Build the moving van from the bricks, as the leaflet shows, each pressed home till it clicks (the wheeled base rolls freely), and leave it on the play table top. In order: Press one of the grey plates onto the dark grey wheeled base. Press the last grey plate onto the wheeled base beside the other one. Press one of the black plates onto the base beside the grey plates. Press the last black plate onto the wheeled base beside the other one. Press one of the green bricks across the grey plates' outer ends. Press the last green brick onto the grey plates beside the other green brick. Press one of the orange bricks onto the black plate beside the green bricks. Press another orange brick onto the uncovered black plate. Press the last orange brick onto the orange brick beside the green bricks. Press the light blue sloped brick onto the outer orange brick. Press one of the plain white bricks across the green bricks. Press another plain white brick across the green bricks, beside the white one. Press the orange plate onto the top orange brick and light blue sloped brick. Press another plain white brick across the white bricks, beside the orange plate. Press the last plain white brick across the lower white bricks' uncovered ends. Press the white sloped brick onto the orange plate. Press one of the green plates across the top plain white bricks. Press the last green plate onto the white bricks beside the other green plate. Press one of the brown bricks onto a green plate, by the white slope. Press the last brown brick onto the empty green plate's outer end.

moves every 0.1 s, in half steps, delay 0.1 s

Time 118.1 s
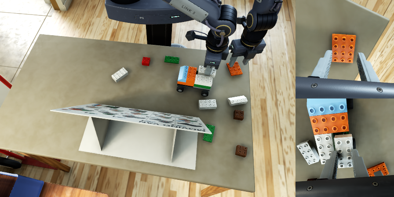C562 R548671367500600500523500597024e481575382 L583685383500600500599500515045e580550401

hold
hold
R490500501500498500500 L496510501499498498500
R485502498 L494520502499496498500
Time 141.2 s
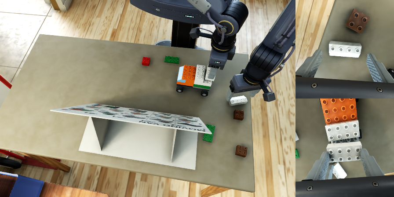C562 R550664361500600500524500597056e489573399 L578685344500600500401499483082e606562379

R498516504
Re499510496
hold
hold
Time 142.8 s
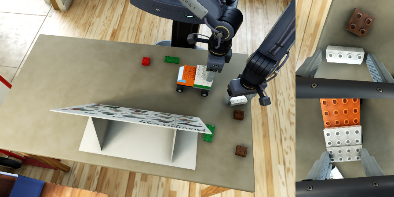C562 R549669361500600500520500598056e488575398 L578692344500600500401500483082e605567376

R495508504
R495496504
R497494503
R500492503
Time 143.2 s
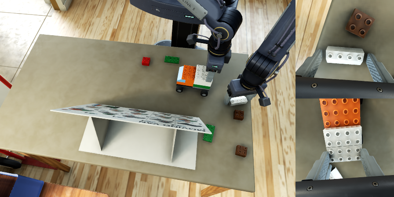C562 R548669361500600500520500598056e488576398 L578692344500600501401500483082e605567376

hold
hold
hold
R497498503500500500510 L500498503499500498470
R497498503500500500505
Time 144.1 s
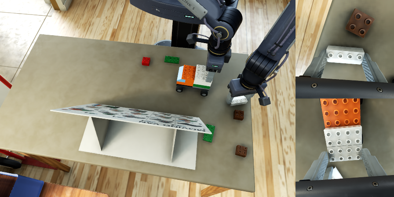C562 R548669361500600500520500598061e488575398 L578692344501600500401501483062e605566376

R500490503 L500490503
R498476504 L500476503
R486466515 L495452504500494500500
R468466536 L491426505500486500500
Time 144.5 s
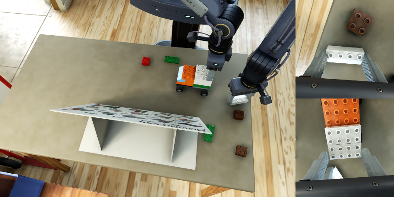C562 R548666361500600500520500598061e488574398 L578689344501600500402501483062e605565377

R446480560500498500500e443458520 L474410512500468500500
R427500580e432456525 L447404525500448500500
R414518593500498500500e429460528 L418412537498434501500
R413528595500498500500 L406432545500430500500
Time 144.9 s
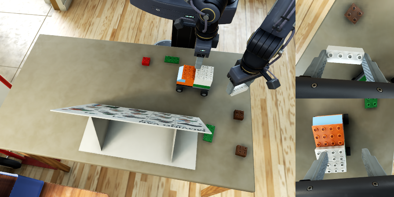C562 R536663374500600500519500598061e478565403 L570671347500600500410500457062e603553385

R417538591 L399448548501428502500
R422550587 L395458550501426502500
R437560571501498502500 L393468551500426500500
R460568545 L387478553500428500500
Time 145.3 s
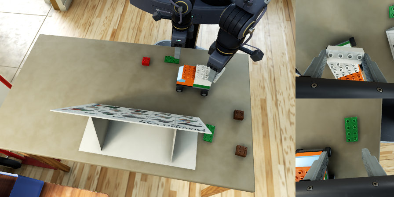C562 R520672392500600499518501598061e467559408 L550660357500600500443500418062e591544391

R482562521 L400502547500440500500
R495546507 L433534532500458500500
R500528503 L465550517501474502500
R501512502e498514491 L487546506
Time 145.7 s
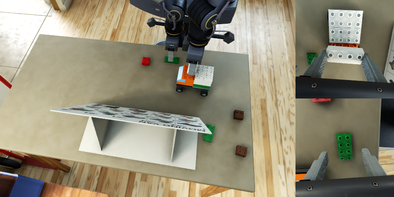C562 R516684396499600500518500598061e469563405 L532663365501600500477500403062e575543390

Re492508497 L497530503
hold
hold
hold
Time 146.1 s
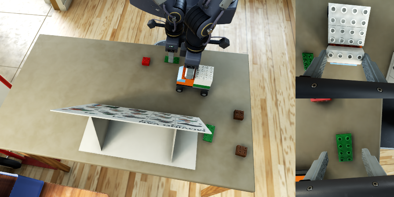C562 R516685396499600500518500598061e469565404 L531669365500600500479500402062e571546387

hold
L504500502
L508502501
L508504501
L503506500
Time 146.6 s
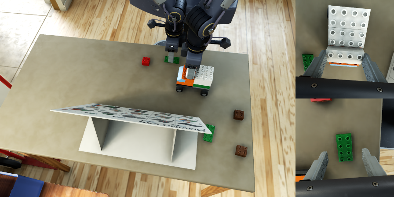C562 R516684396499600500518500598061e469565404 L532669365500600500479500402062e572546387

L500506500
L499506498
L499508498
L500514500
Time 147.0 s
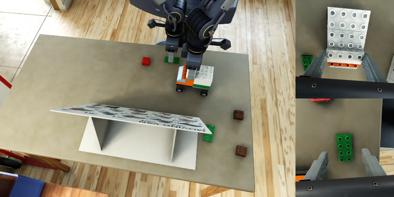C562 R516684396499600500518500598061e469564404 L532670365500600501479501402062e571547386

L500518500
L501522502
L501510502
L503502500
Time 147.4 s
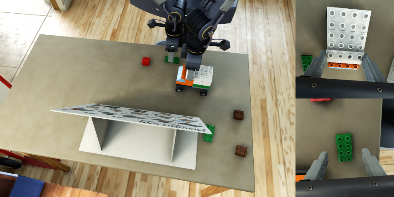C562 R516684396499600500518500598061e469565404 L532671365500600500479500402062e571547385

L501500502
hold
hold
hold
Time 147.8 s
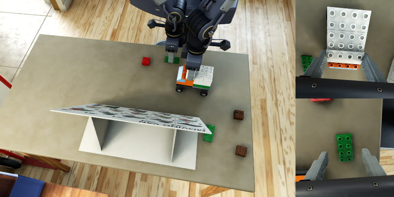C562 R516685396499600500518500598061e469565404 L532671365500600500479500402062e571547386

hold
hold
L501500502499500498522
hold
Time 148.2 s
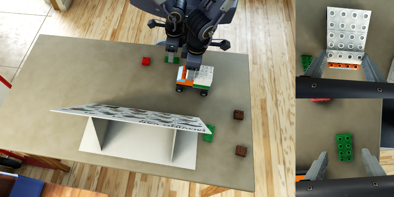C562 R516684396499600500518500598061e469565404 L532671365500600500479500402062e571547386

hold
hold
hold
hold
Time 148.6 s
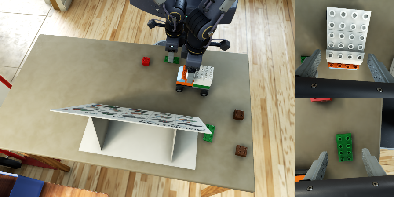C562 R516684396499600500518500598061e469565404 L532671365500600500479500402084e570547386

L498494501
L498480501
L498462501
L501438502500500503500
L505424493501500504500
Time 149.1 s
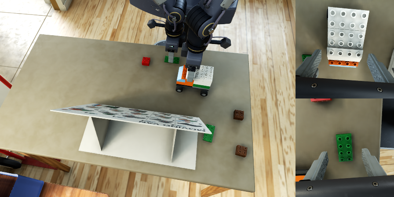C562 R516684396499600500518500598061e469564404 L532667365501600500479500402084e572545388

L519432464503502513500
L534454436506504522500
L547498417507506529500
L552534407508506530500
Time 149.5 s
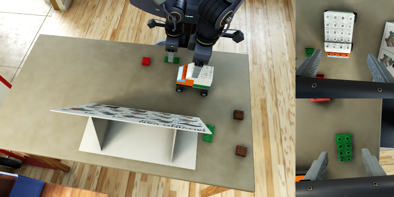C562 R516684396499600500518500598061e469565404 L536654358492600502478500402084e585542392

L550554406508506533500
L551552403508506533500
L551540400508508533500
L542528397508508533500
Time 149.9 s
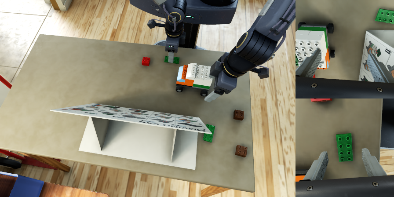C562 R516685396499600500518500598061e469564404 L546663338470595508474500403084e600556381

L517532395508506530500
L491544402508504527500
L477556428506504519500
L480560456502502511500
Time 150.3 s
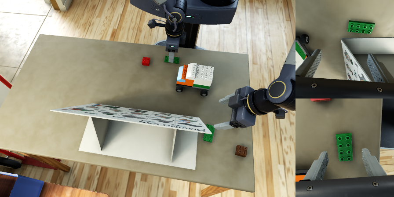C562 R516684396499600500518500598061e469564404 L551670317451586516469501405084e607579370

L486548481
L492532494498500501500
L497516500
hold
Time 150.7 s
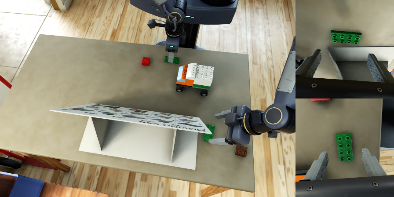C562 R516684396499600500518500598061e469564404 L549681311446582518468500405084e603593365

hold
hold
hold
L497500503
L494514505
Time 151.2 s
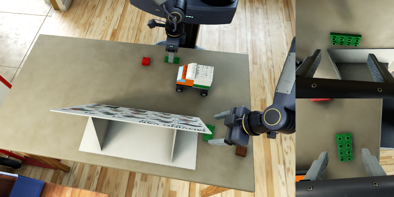C562 R516684396499600500518500598061e469564404 L548682311446583518468500405084e603594364

L490530506
L490536506
L488532505
L491526505
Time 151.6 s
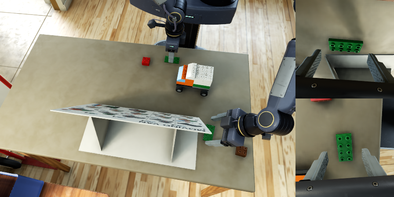C562 R516685396499600500518500598061e469564404 L547688312446583518468500405084e602597364

L493518504
L497510503
hold
hold
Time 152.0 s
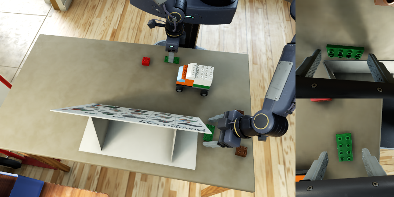C562 R516684396499600500518500598061e469564404 L546691312446583518468500405084e601600363

hold
L500498503500500500468
hold
hold
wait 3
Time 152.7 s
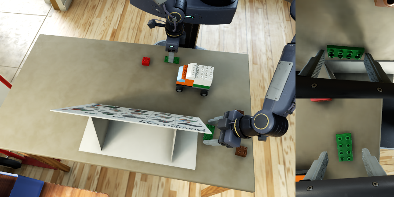C562 R516684396499600500518500598061e469564404 L546691312446583518468500405064e601600363

hold
hold
L498490501500498500500
L500478503500496500500
L505472503500486500500
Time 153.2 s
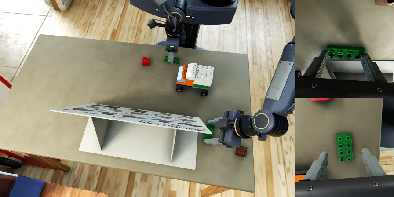C562 R516685396499600500518500598061e469564404 L546690312446583517469500405063e602600363

L512472505500470500500
L521478506500454500500
L529484509500442500500
L533490511500436500500
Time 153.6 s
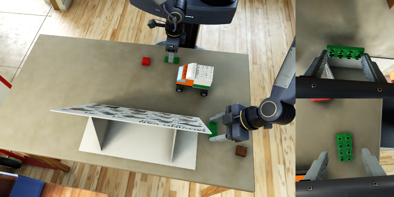C562 R516684396499600500518500598061e469564404 L549686313444583504493500400063e607591366

L536496511500436500500
L538498510500434500500
L539502511500434500500
L536508511499440498500
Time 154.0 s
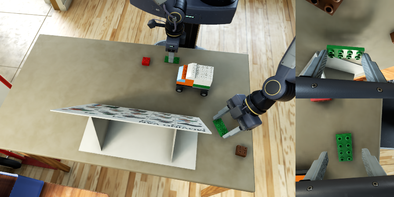C562 R516684396499600500518500598061e469564404 L556685314448582479538500408063e615581373

L529514509499448498500
L518520505500464500500
L508524501500482500500
L501520502
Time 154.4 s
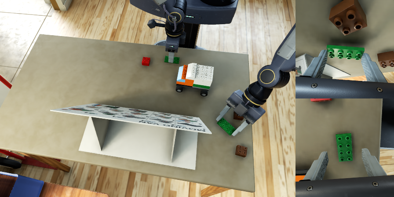C562 R516684396499600500518500598061e469565404 L562689316457583463566500425063e616577375

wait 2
L500498503
hold
L498498501500500500521
L498498501
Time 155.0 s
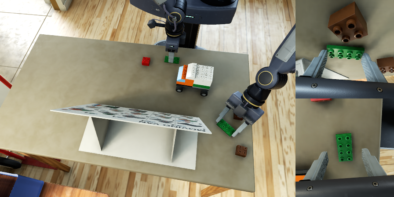C562 R516684396499600500518500598061e469564404 L562691316458583463566500425063e616579374

hold
hold
hold
hold
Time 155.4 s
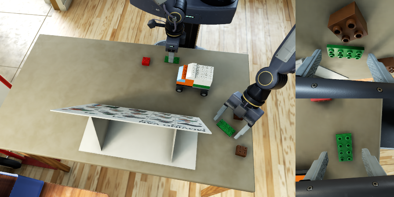C562 R516684396499600500518500598061e469564404 L562691316458583463566500425084e616579374

L500492503
L500482503499504498500
L498478504502512496500
L497482505506524492500
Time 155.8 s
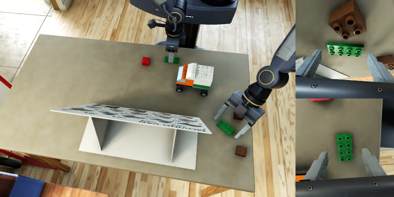C562 R516684396499600500518500598061e469564404 L562689316458583463565500424084e616578375

L497484505508536488500
L499488508508544485500
L499488508508550482500
L499488508508552482500
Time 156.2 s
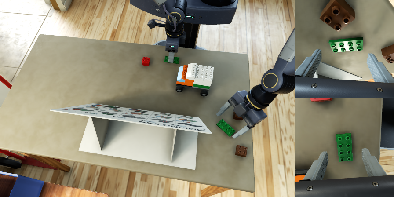C562 R516685396499600500518500598061e469564404 L562687317458588479543499410084e611574374

L501486507507554481500
L501488507504552480500
L501488504501550480500
L501488504499550480500
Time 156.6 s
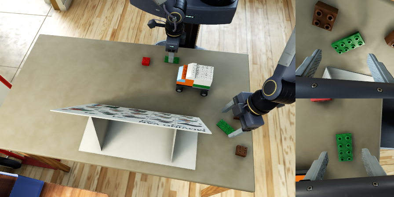C562 R516685396499600500518500598061e469564404 L562684318466594498507500400084e604574371

L503488503497552479500
L500488503496552480500
L500488500494550481500
L502488499491552481500
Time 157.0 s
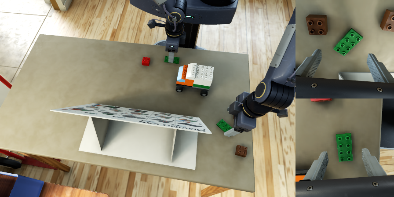C562 R516685396499600500518500598061e469564404 L563682318480598506471500404084e598573369

L502490499491552481500
L500494497490552482500
L499500498490548485500
L499504498489540488500
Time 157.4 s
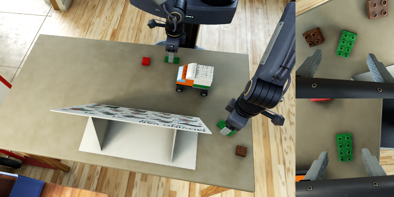C562 R516684396499600500518500598061e469564404 L563681317495600504438500422084e593572369

L500510500492528491500
L500518500496516495500
L500518503
L501508502
